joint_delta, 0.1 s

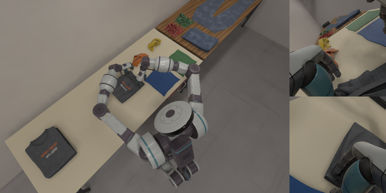R joints 119 43 -82 96 104 -80 -54, 729 -139 843, 7 -24 -97, -25 94 -25, 40, tips 21 28 153, 30 89 155, 6 88 154. L joints 119 22 -86 67 117 -46 -45, 915 -88 838, 7 -24 -97, -25 93 -25, 41, tips 21 -27 153, 30 -88 154, 6 -88 155. Torso joints 288. Base. Camera 43 295 2178, 35 -24 -90, -53 -85 2

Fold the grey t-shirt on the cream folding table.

R499505502498501497493499t500500500i500500500m500499500 L500491502491498500501499t500499500i500500500m500500500 B500500500
